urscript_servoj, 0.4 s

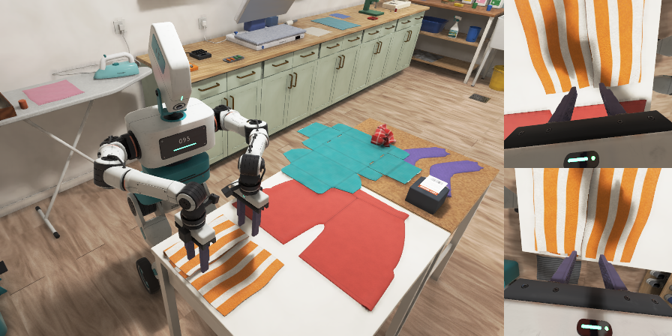R joints 112 21 -109 53 -68 95 -69, 595 -205 238, 1 0 -100, 99 14 1, 55. L joints 104 -4 -88 41 99 -101 -37, 566 6 238, 0 0 -100, -99 -14 0, 55. Torso joints 202. Base. Camera 1234 -512 1099, -64 50 -59, 60 80 3
servoj([1.9584, 0.3653, -1.8937, 0.9177, -1.1810, 1.6520, -1.2057]) # right
rq_move(145) # right
servoj([1.8211, -0.0635, -1.5424, 0.7095, 1.7281, -1.7686, -0.6409]) # left
rq_move(145) # left
set_torso([0.202])
set_base([0.000, 0.000, 0.0000])

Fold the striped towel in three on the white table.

servoj([1.9591, 0.3664, -1.8936, 0.9197, -1.1807, 1.6523, -1.2045]) # right
servoj([1.8214, -0.0616, -1.5422, 0.7121, 1.7285, -1.7689, -0.6391]) # left
set_base([0.084, 0.000, 0.0000])
